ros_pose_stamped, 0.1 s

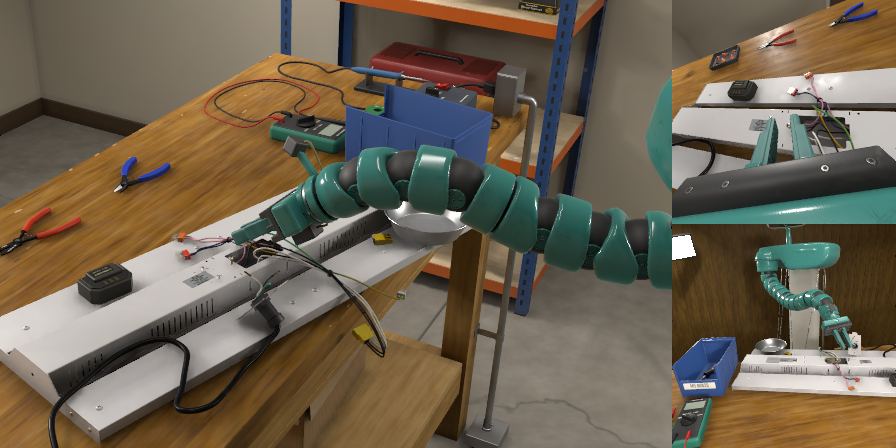R 555 577 105, 50 65 -57, 73 -67 -11, 18. Camera -632 849 808, 82 -29 -49, -31 -95 3
pose: {position: {x: 0.5552, y: 0.5774, z: 0.1054}, orientation: {x: -0.820, y: -0.334, z: -0.402, w: 0.233}}
gripper: {position: 0.0182}

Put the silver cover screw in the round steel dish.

pose: {position: {x: 0.5562, y: 0.5774, z: 0.0932}, orientation: {x: -0.820, y: -0.333, z: -0.402, w: 0.233}}
